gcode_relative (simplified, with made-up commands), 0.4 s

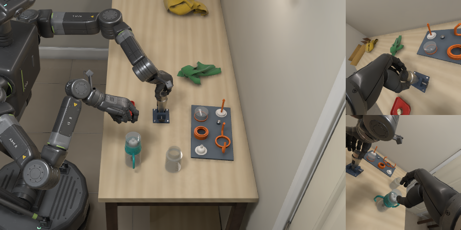R 494 -159 1067, 30 4 -95, 95 12 30, 35, tips 15 22 124, 24 72 126, 6 72 125, -10 40 66, -22 39 60. L 599 83 979, 0 0 -100, -51 -86 0, 33, tips 15 -20 125, 21 -69 125, 4 -66 125, -13 -64 122, -28 -66 109. Base. Camera 719 -1328 2356, -3 69 -73, 99 12 7

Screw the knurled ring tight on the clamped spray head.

T1 G91 G1 X-0.2 Y0.1 Z0.1
T2 G91 G1 X0.3 Y0.7 Z-0.3 A-0.3 B0.3 C-45.6 S13.8
T2 M100 (thumb) 0.9 -17.0 -3.9
T2 M100 (index) -0.9 10.6 -1.9
T2 M100 (middle) -0.2 0.3 -1.3
